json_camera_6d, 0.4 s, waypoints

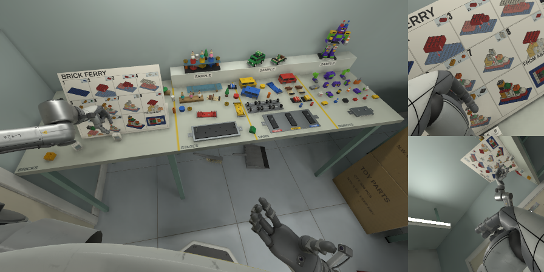R 165 164 337, -25 -72 -65, -75 -28 60, 104, tips 9 -10 133, 25 112 135, 7 113 135, -11 113 131. L -423 -44 794, 20 58 79, 10 79 -60, 25, tips 14 -22 134, 16 -79 135, 6 -47 80, -10 -43 71. Base. Camera 700, 0 -61 -80
{"right": {"position": [0.165, 0.164, 0.337], "rotation": [0.611, -0.640, 0.466, -0.750, -0.279, 0.600], "gripper": 0.104, "thumb": [0.009, -0.010, 0.133], "index": [0.025, 0.112, 0.135], "middle": [0.007, 0.113, 0.135], "ring": [-0.011, 0.113, 0.131]}, "left": {"position": [-0.423, -0.044, 0.794], "rotation": [0.975, -0.196, -0.104, 0.096, 0.794, -0.601], "gripper": 0.025, "thumb": [0.014, -0.022, 0.134], "index": [0.016, -0.079, 0.135], "middle": [0.006, -0.047, 0.080], "ring": [-0.010, -0.043, 0.071]}, "base": [0.000, 0.000, 0.000]}

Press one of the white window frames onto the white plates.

{"right": {"position": [0.165, 0.164, 0.337], "rotation": [0.611, -0.641, 0.465, -0.750, -0.278, 0.600], "gripper": 0.104, "thumb": [0.009, -0.010, 0.133], "index": [0.025, 0.112, 0.135], "middle": [0.007, 0.113, 0.135], "ring": [-0.011, 0.113, 0.131]}, "left": {"position": [-0.415, -0.037, 0.801], "rotation": [0.961, -0.250, -0.115, 0.133, 0.789, -0.599], "gripper": 0.024, "thumb": [0.014, -0.023, 0.134], "index": [0.016, -0.079, 0.135], "middle": [0.006, -0.047, 0.079], "ring": [-0.010, -0.043, 0.071]}, "base": [0.000, 0.000, 0.000]}
